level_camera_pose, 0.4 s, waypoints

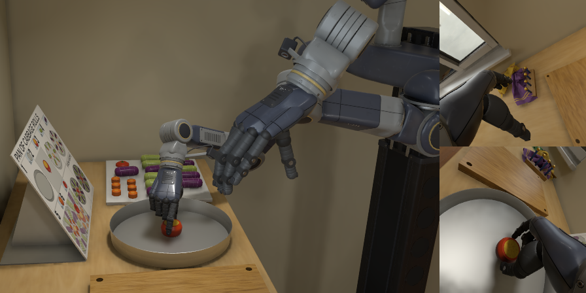R -89 637 1242, -1 100 0, -9 0 -100, 36, tips 15 12 124, 15 82 125, 6 45 63, -10 43 56, -22 42 51. L 70 289 724, 0 100 0, 91 0 42, 96, tips 15 12 123, 21 -106 124, 4 -106 125, -13 -107 122, -28 -104 102. Base. Camera 675, 2 32 95, 100 -5 0
R478659561499600500491500400036t500500500i500500500m500500500r500500500l500500500 L517572431500600500591500542096t500500500i500500500m500500500r500500500l500500500 B500500500

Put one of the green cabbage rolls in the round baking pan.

R476648567499600500491500400041t500496500i500503500m500498511r500497508l501497507
